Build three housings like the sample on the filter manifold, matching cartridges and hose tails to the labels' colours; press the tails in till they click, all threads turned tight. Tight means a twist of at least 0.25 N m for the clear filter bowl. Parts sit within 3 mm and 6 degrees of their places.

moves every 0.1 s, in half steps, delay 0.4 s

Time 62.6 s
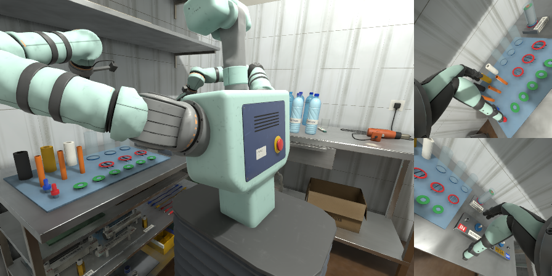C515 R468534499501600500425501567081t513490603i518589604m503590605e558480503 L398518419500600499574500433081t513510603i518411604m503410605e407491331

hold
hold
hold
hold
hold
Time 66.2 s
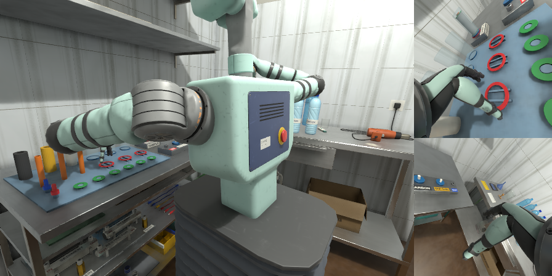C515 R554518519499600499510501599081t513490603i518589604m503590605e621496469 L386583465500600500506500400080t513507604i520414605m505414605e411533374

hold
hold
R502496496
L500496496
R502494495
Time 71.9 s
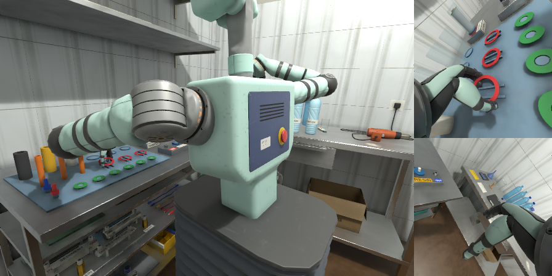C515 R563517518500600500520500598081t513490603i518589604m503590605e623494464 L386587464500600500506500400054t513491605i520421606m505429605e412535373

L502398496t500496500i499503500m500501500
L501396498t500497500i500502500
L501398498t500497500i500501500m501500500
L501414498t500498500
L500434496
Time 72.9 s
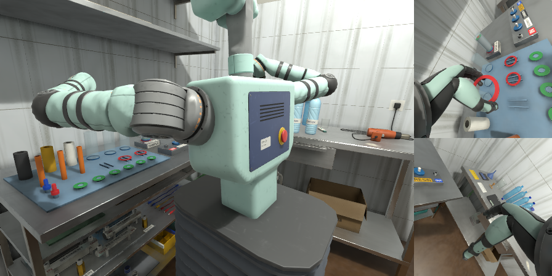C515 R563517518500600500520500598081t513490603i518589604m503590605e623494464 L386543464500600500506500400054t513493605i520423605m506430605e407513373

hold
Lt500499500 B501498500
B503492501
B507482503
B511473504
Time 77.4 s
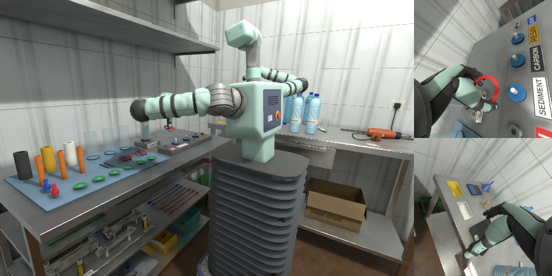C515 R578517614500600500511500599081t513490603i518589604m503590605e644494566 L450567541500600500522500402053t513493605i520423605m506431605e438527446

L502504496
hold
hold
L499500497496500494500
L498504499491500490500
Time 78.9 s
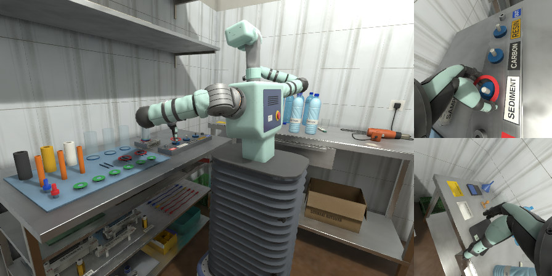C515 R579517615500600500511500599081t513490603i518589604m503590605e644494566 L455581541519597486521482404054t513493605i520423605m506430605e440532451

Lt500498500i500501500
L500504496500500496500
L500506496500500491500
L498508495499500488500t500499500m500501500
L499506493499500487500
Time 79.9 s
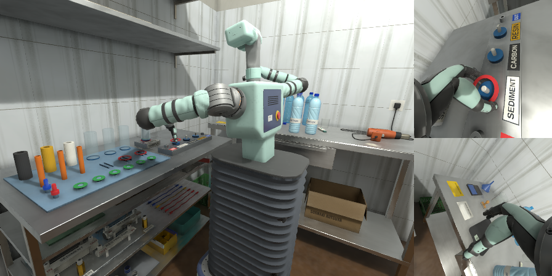C515 R578518615500600500511500599081t513490603i518589604m503590605e644494566 L455582541530594486519480404055t513493604i520423605m506428605e441534450

L507510494
hold
hold
L504508495495500511500
L505508493492500523500
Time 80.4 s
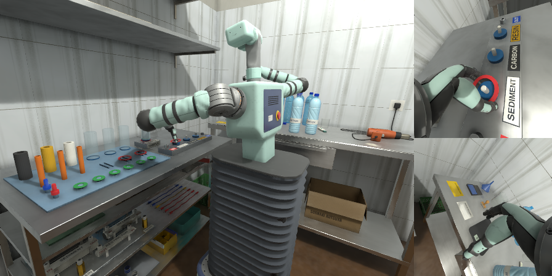C515 R579517614500600500511500599081t513490603i518589604m503590605e644494566 L456583541532594487519481404054t513493604i520423605m505430603e441535450

L503508493493500516500
L501508494
hold
hold
L499498497500500500500
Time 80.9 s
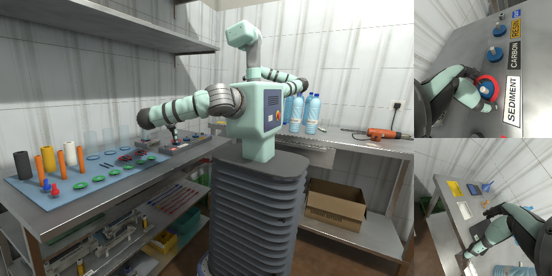C515 R579518615500600500511500599081t513490603i518589604m503590605e644494566 L456583541522597485521481404054t513493604i521423605m506431604e441533451

hold
hold
hold
L501496498500500500500
hold
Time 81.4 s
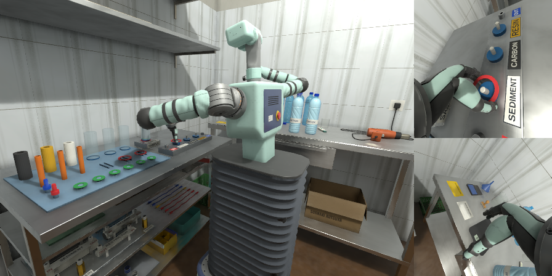C515 R578518614500600500511500599081t513490603i518589604m503590605e644494566 L456583541521597486521481404053t513493604i520423605m506431604e441533451

hold
hold
hold
L501504494498500499500t500499500
L499510493496502500500t500501500i500501500
L499510493i500499500m500499500
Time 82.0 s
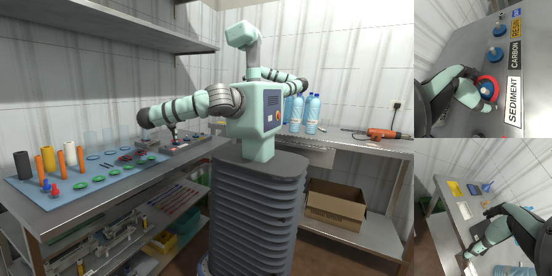C515 R578517614500600500511500599081t513490603i518589604m503590605e644494566 L456583541522597485520481404054t513493604i520423605m505431605e441533452

L499510493498498499500t500502500i500498500m500498501
L499508493498498499500t500502500i500497500m500497501
Lt500503500i500495500m499496501
L500504496500502504500t500506500i499493500m499490502
L500502496505502509500t500505500i499492500m499488502
L500498496507500510500t500503500m499487501
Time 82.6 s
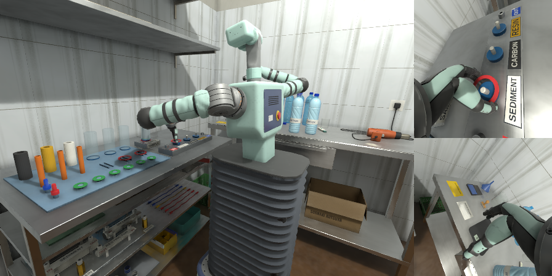C515 R579517614500600500511500599081t513490603i518589604m503590605e644494566 L456583541521597485520480404056t513495604i521423605m506430604e441533452

L500494496506500511500i500499500m499486501
L502492496508500512500i500504500m499488500
L503490497510500513500i500506500m499495500
L504488495510500513500i500505500m500504500
L502488495510500511500m501506500
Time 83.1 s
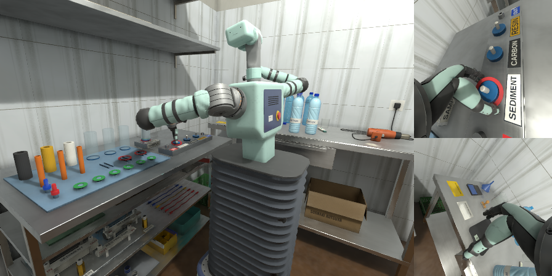C515 R578517614500600500511500599081t513490603i518589604m503590605e644494566 L456583540514598489521487403071t513500604i520415605m505420605e440533449

L502490496509502510500m501506500
L502490496507502510500
hold
L501496498
hold
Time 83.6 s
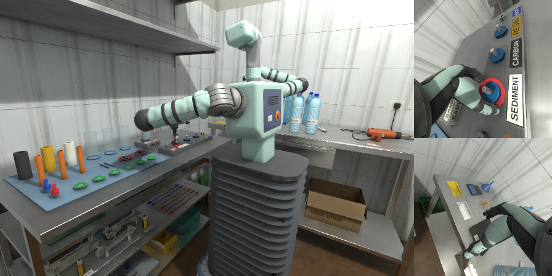C515 R579517614500600500511500599081t513490603i518589604m503590605e644494566 L456581540503600498521498402067t513500604i520421605m505420605e440534446

L501498498502500501500
hold
hold
hold
hold
hold
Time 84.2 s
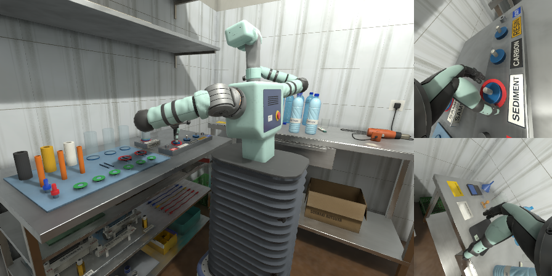C515 R578517614500600500511500599081t513490603i518589604m503590605e644494566 L456580540500600500521500402067t513500604i520421605m505421605e440535446

L500500496
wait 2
L501496498
hold
L500498500t500494500i500505500m500506500
L498498504m500510500
L498496505t500494500i500505500m500505500
Lt500494500i500505500m500505500
L501498498500500500500i500505500
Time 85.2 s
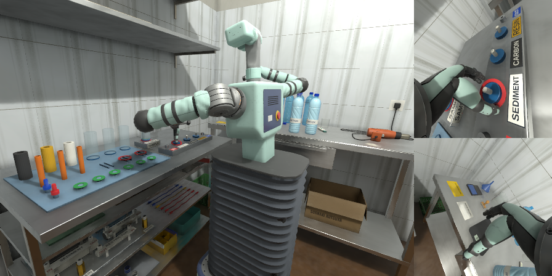C515 R578517614500600500511500599081t513490603i518589604m503590605e644494566 L456581540500600500521500402066t513500604i520421605m505421605e440535446

Lt500496500i500502500
L500500496t500487499i500506500m500507499
L500508496t500496500i500502500m500502500
L501512498t500502500i500501500m500499500
L502516496i500499500
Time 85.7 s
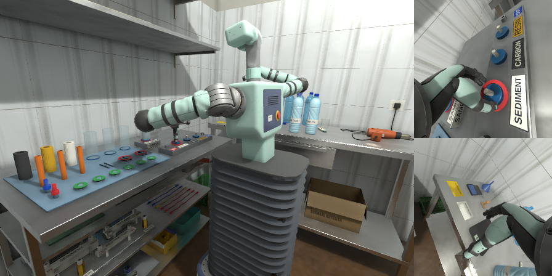C515 R578517614500600500511500599081t513490603i518589604m503590605e644494566 L455581541500600500521500402049t513491604i520430605m505431605e440535447

L500516496
L500520496
L500522496t501506501
hold
Lt502507502
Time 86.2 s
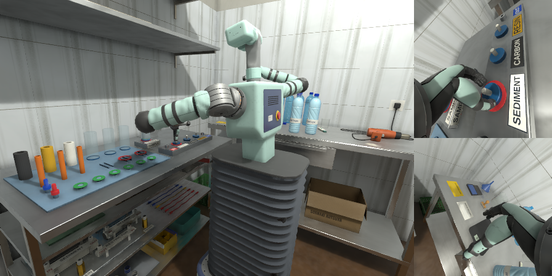C515 R579517614500600500511500599081t513490603i518589604m503590605e644494566 L456582542500600500521500402042t512486604i520432605m505432605e441536447

Lt502508502
Lt502509502
L498512495t503515501i500495500m500495500
L498496495t503523500i500489500m500490500
L498476495t503531496i500485500m500485500
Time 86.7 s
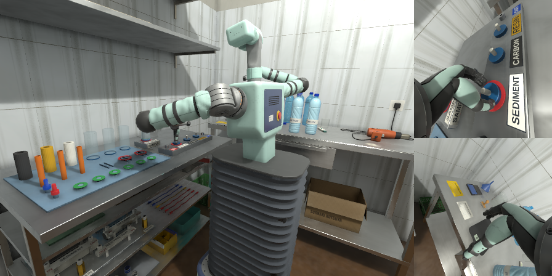C515 R579517614500600500511500599081t513490603i518589604m503590605e644494566 L456583542500600499521499402042t511486603i520432605m505431605e441536447

L498452495t501516497m500487500
L489452484t499502500i500493500
L474464469t498495502m500497500
L454482451500502500500
L435498434
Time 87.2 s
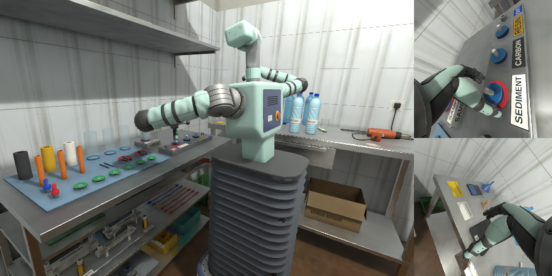C515 R578517615500600500511500599081t513490603i518589604m503590605e644494566 L455578541500600500521500402081t515512602i520417605m505417605e440533447

L424506425500502500500
L423508422500502500500t500499500
L425510423500502500500
L425510423500504500500
L425510423
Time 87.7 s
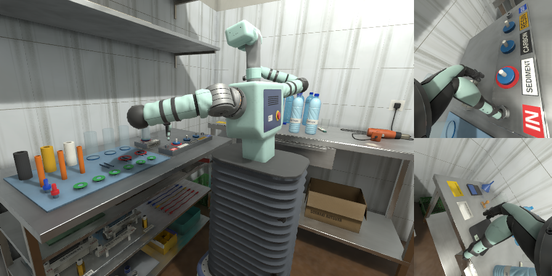C515 R578517614500600500511500599081t513490603i518589604m503590605e644494566 L441575527500600500519500402081t513508604i520414605m506414605e437528431

L423508422
L423510422499502502500
L425510423499504502500
L427512427
L432514431500502500500
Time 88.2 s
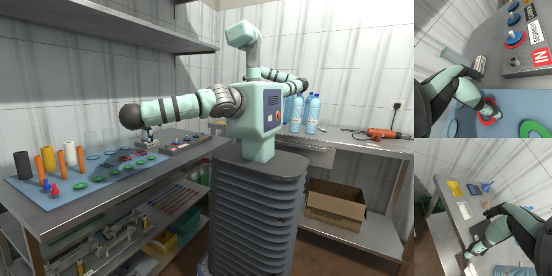C515 R578517614500600500511500599081t513490603i518589604m503590605e644494566 L420578506500600500517500402080t513507604i520414605m506414605e440525413

L445518445
L467522466
L484518482
hold
L501500498
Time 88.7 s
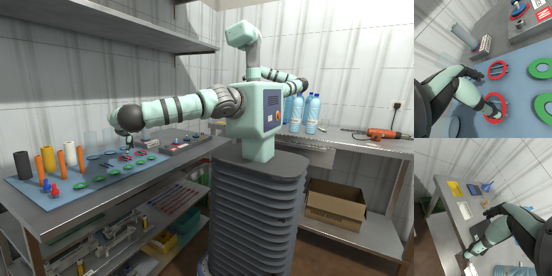C515 R578517614500600500511500599081t513490603i518589604m503590605e644494566 L401582488501600501515501401080t513507604i520414605m506414605e443526405

hold
hold
hold
L503496499500502500500
L502496501
L502496501
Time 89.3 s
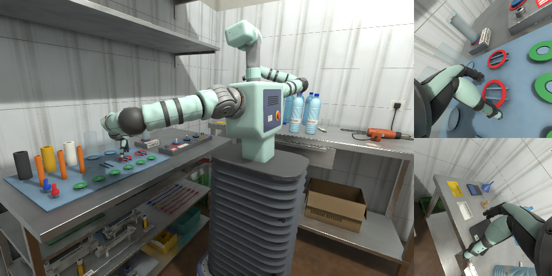C515 R578517614500600500511500599081t513490603i518589604m503590605e644494566 L399585486500600500515500401080t513507604i520414605m506414605e443527405

hold
hold
L503508499
L505520498
L505522498
L503518499
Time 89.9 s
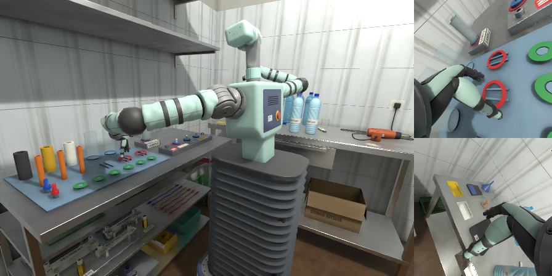C515 R578517614500600500511500599081t513490603i518589604m503590605e644494566 L399585486500600500514500401080t513507604i520414605m506414605e443527405

hold
L501500498
hold
hold
Lt500495501i500501500m500502500
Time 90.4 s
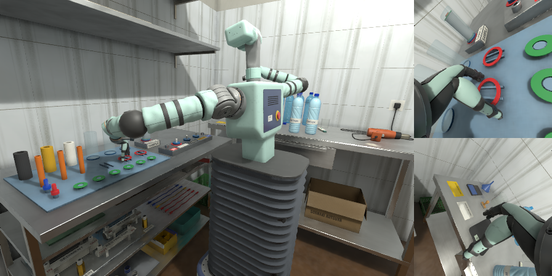C515 R578517614500600500511500599081t513490603i518589604m503590605e644494566 L399590486500600500514500401080t513507604i520414605m506414605e443530406

Lt500490501i500506500m500508500
Lt500488500i500510500m500512500
Li500510500m500510500
Lt500499500i500499500m500501500
Lt500494501i500499500m500501500
Lt500491501i500502501m500502500
Li500503500
Lt500493500i500504500m500505500
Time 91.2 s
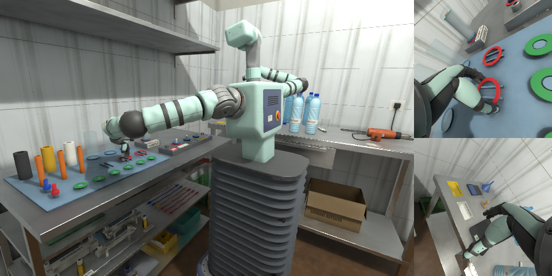C515 R578517614500600500511500599081t513490603i518589604m503590605e644494566 L399590486500600500514500401061t513497604i520424606m505424605e443530406

hold
Lm500506499
hold
L500486500t500492499
L502474501
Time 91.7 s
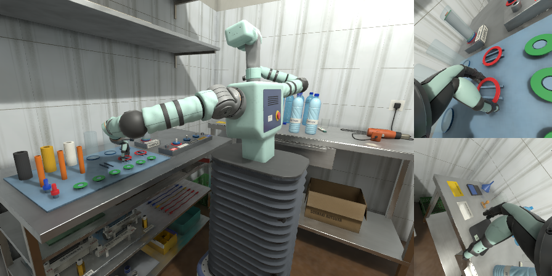C515 R578517614500600500511500599081t513490603i518589604m503590605e644494566 L399590486500600500514500401060t513495605i520423606m505423606e443530406

L504468502
L508466506
L523468521
L540474539
L557478560
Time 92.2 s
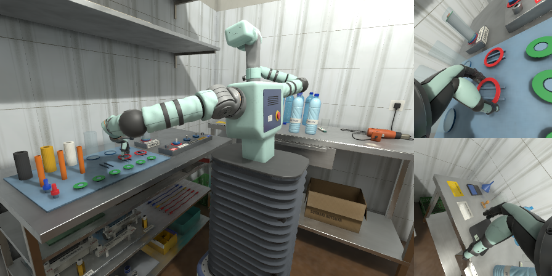C515 R578517614500600500511500599081t513490603i518589604m503590605e644494566 L399587486500600500514500401060t513496604i520424606m505424605e443528405

L570480574
L575482579
L575482579
L575482579
L575482579
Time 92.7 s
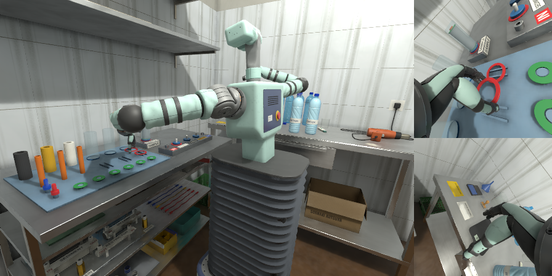C515 R578517614500600500511500599081t513490603i518589604m503590605e644494566 L409580497500600500514500401060t513496604i520424606m505424605e441525409

L575482579
L575482579
L575484579
L575486579
L575488579
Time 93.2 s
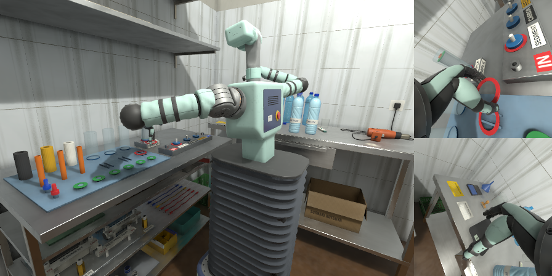C515 R578517614500600500511500599081t513490603i518589604m503590605e644494566 L429576519500600500514500401060t513496604i520424606m505424605e438527425

L575490579
L574492576
L574494576
L571498573
L561502564
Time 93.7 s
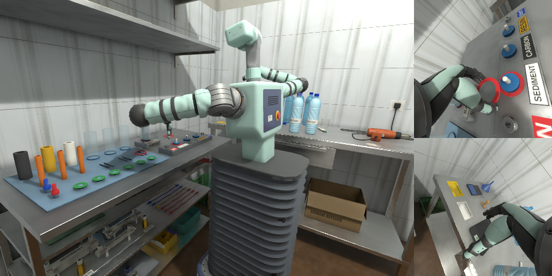C515 R578517614500600500511500599081t513490603i518589604m503590605e644494566 L449573542500600500514500401060t513496604i520424606m505424605e439529448

L542510543
L523516521
L510510507
hold
hold
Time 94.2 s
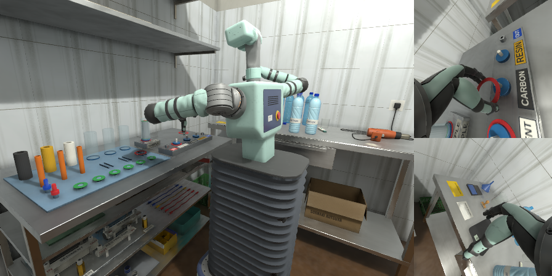C515 R579518615500600500511500599081t513490603i518589604m503590605e644494566 L468573562500600499514500401060t513496604i520424606m505424605e447531469

hold
hold
hold
hold
L500498496
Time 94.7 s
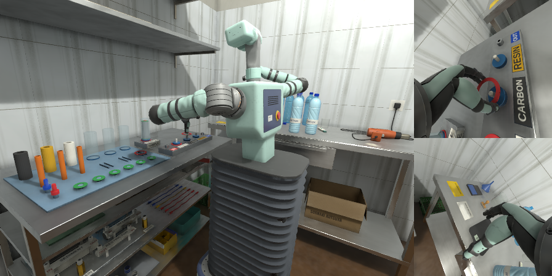C515 R578517614500600500511500599081t513490603i518589604m503590605e644494566 L470576564500600500514500401060t513496604i520424606m505424605e448532470

hold
hold
hold
L500504496499500497500
L501510494501500494500
L499514493502500490500
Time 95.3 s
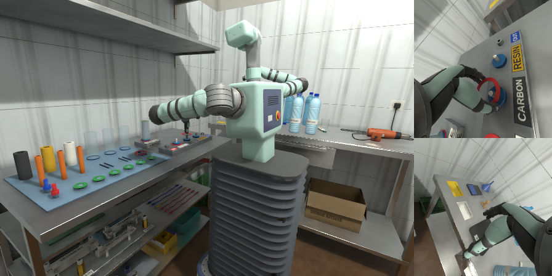C515 R578517614500600500511500599081t513490603i518589604m503590605e644494566 L470576564500600500514500401060t513496604i520424606m505424605e448532470

L496516494503500488500e498510490
L495514496503500488500
L496512498502500490500
L499512497501500494500
L502510496
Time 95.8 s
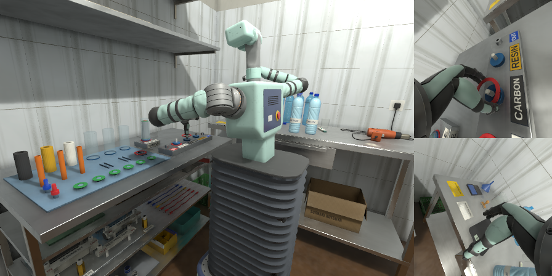C515 R578517614500600500511500599081t513490603i518589604m503590605e644494566 L470579563507600501514500401060t513496604i520424606m505424605e447534468

L503504497
hold
L503498497
L503498497499500502500
L503500497499500513500
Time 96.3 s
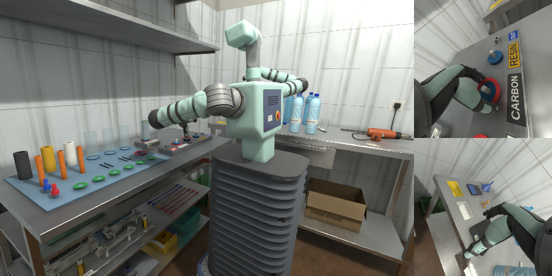C515 R578517614500600500511500599081t513490603i518589604m503590605e644494566 L469583563512599502514500401060t513496604i520424606m505424605e448536467

L504502500497500523500
L503502499499500517500
L501502498499500506500
L500502496
hold
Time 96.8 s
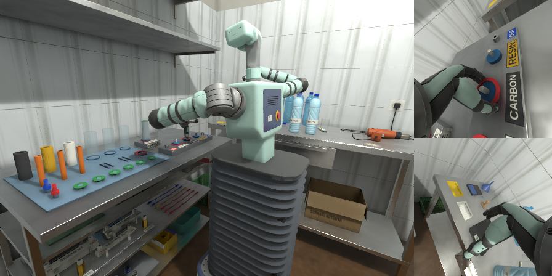C515 R578517614500600500511500599081t513490603i518589604m503590605e644494566 L470583563503600500514500401060t513496604i520424606m505424605e448536469

L499500497
hold
Lt500494501i499502500m500504500
Lt500498500i500501500m500501500
Lt500501500i500499500m500499500
Li500498500m500498500
Lt500501500i500498500m500498500
Lt500502500i500497500m500498500
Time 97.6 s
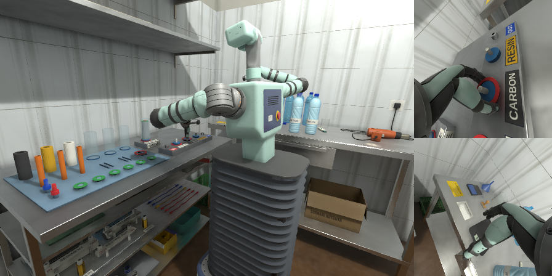C515 R579517614500600500511500599081t513490603i518589604m503590605e644494566 L470584563500600500514500401061t513497604i520423606m505423605e449536470

Li500499500m500499500
L502488496t500503500i500501500
L502480496
L501478498t500501500
L501482498
L499488497
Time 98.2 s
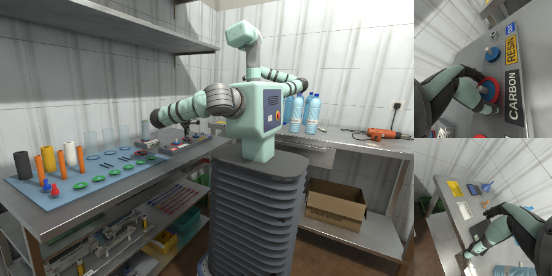C515 R578517614500600500511500599081t513490603i518589604m503590605e644494566 L470584563500600500514500401066t513499604i520421606m506421605e449536470

hold
hold
hold
L500498500t500494500i500504499m500506500
Li500510499
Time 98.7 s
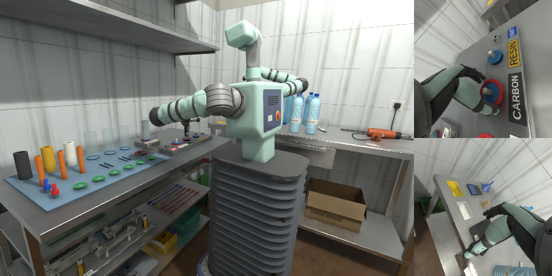C515 R578517614500600500511500599081t513490603i518589604m503590605e644494566 L470580563500600500514500401066t513500604i520422606m506421605e448534470

L500496500502500501500t500494500i500504500
L501496498t500494500i500505500m500505500
Lt500498500i500502500m500501500
Lt500492500i499506500m500504500
L499504497t499498500i500501500m500502500
L499512497t500493500i500503500m500504500
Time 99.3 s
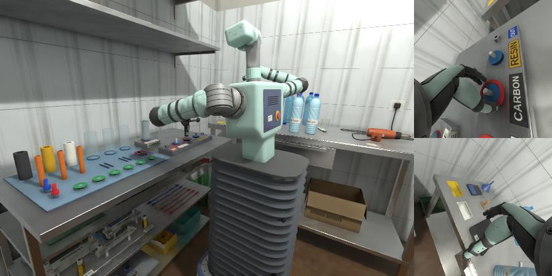C515 R578517615500600500511500599081t513490603i518589604m503590605e644494566 L470580564500600500514500401053t513494604i520429605m505427605e448534470

L502514496t500501500i500499500m500501500
L502516496
L501520498t500501500i500498500m500501501
L499524497
L499520497t500501500
